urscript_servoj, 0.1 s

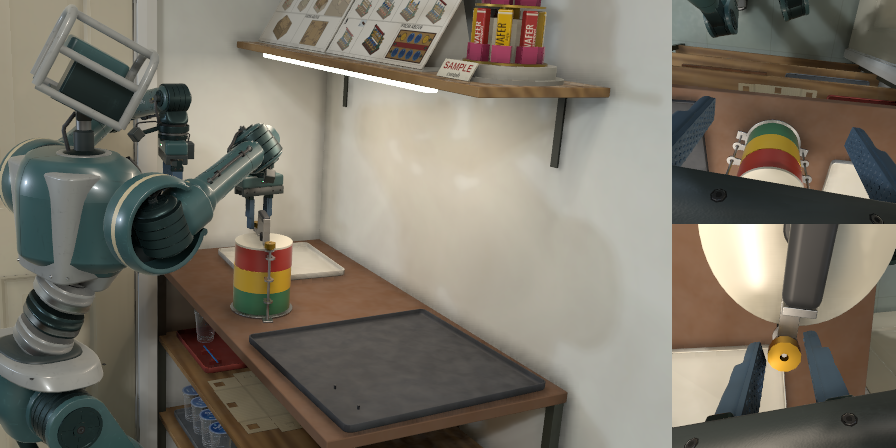R joints 112 -12 -119 48 -52 83 152, 532 69 190, 0 -2 -100, -98 19 0, 33. L joints 113 29 -74 121 -58 101 -108, 281 72 296, -1 1 -100, 43 90 0, 110. Torso joints 367. Base. Camera -781 -1447 725, 70 67 -26, 70 -71 5
servoj([1.9539, -0.2042, -2.0765, 0.8293, -0.9075, 1.4547, 2.6527]) # right
rq_move(178) # right
servoj([1.9664, 0.5075, -1.2954, 2.1140, -1.0140, 1.7714, -1.8784]) # left
rq_move(0) # left
set_torso([0.367])
set_base([0.000, 0.000, 0.0000])

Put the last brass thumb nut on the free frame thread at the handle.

servoj([1.9571, -0.2065, -2.0815, 0.8325, -0.9078, 1.4514, 2.6801]) # right
rq_move(166) # right
set_base([0.000, 0.000, 0.0005])
